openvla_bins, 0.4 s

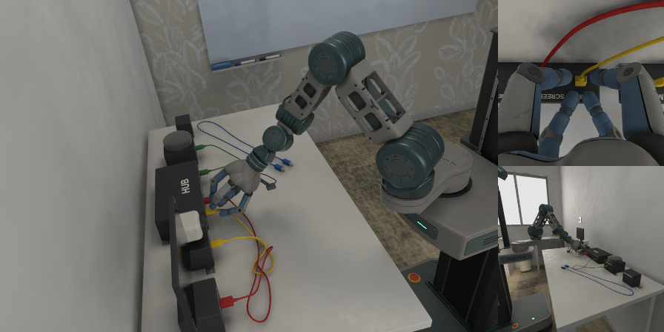R -92 109 1118, -65 69 30, -37 5 -93, 27, tips 0 -30 157, 30 0 157, 0 16 157, -16 0 157. Base. Camera 778, -13 -81 -57

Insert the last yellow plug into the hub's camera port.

143 134 137 130 134 122 43 128 128 128 128 128 128 128 128 128 128 128 128 128 128 128
